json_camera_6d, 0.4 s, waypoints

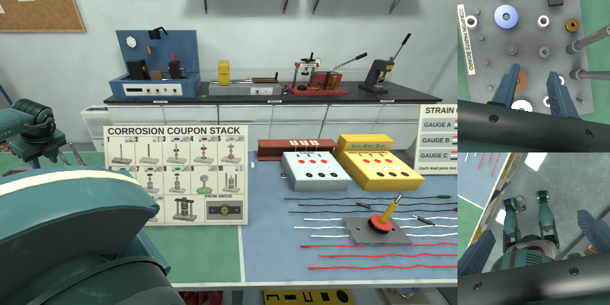R 291 13 75, 0 83 56, 72 39 -57, 110. L -596 35 601, -46 64 61, 33 -52 79, 37. Base. Head 44 34. Camera 503, 0 -83 -56
{"right": {"position": [0.291, 0.013, 0.075], "rotation": [0.694, -0.404, 0.597, 0.720, 0.389, -0.574], "gripper": 0.110}, "left": {"position": [-0.596, 0.035, 0.601], "rotation": [-0.823, -0.567, -0.028, 0.331, -0.519, 0.788], "gripper": 0.037}, "base": [0.000, 0.000, 0.000], "head": [0.766, 0.595]}

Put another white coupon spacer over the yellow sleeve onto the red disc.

{"right": {"position": [0.292, 0.013, 0.075], "rotation": [0.694, -0.403, 0.597, 0.720, 0.389, -0.574], "gripper": 0.110}, "left": {"position": [-0.666, 0.101, 0.574], "rotation": [-0.865, -0.443, -0.237, 0.053, -0.549, 0.834], "gripper": 0.037}, "base": [0.000, 0.000, 0.000], "head": [0.766, 0.595]}
